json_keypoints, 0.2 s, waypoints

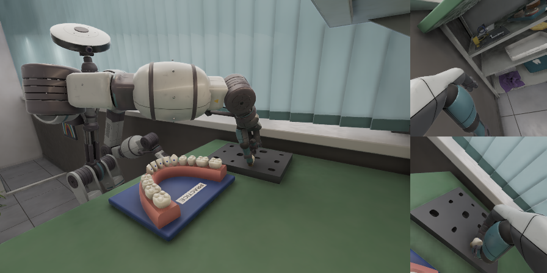R 867 -138 1152, 14 -3 -99, 18 98 -1, 6, tips 21 38 153, 24 76 155, 9 54 89. L 353 126 845, 0 0 -100, -100 0 0, 119, tips 21 14 152, 30 -130 154, 6 -130 154. Base. Camera 933 -763 1423, -33 89 -30, 94 34 -4
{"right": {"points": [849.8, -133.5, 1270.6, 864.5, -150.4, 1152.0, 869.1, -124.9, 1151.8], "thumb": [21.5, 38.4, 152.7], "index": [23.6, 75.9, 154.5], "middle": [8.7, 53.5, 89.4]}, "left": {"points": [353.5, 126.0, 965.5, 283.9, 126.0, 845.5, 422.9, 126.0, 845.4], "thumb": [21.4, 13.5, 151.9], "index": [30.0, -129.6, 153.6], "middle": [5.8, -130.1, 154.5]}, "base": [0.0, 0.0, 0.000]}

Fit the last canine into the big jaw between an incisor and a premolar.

{"right": {"points": [849.8, -133.5, 1284.6, 865.1, -147.5, 1166.0, 868.6, -127.8, 1165.8], "thumb": [22.5, 52.9, 148.8], "index": [25.8, 61.0, 150.5], "middle": [8.7, 53.6, 85.4]}, "left": {"points": [353.4, 126.0, 965.6, 283.9, 126.0, 845.6, 422.9, 126.0, 845.6], "index": [30.0, -129.5, 153.6]}, "base": [0.1, 0.0, 0.000]}
